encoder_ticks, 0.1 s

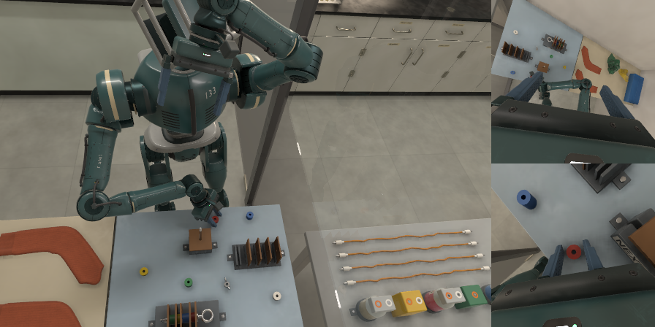R joints 63 23 -104 115 -146 62 56, 345 36 18, 29 36 -89, 77 -64 -1, 37. L joints 138 9 -64 74 -70 103 78, 342 -48 654, 43 -35 -83, -13 -93 33, 110. Torso joints 478. Base. Camera 805 -149 1153, -49 27 -83, 32 94 12
2769,2308,861,3357,386,2756,2687,37,3618,2151,1320,2885,1253,3216,2935,110,478,0,0,2048

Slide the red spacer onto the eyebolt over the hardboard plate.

2770,2307,857,3355,384,2752,2689,37,3619,2150,1320,2883,1253,3217,2934,110,477,0,0,2048
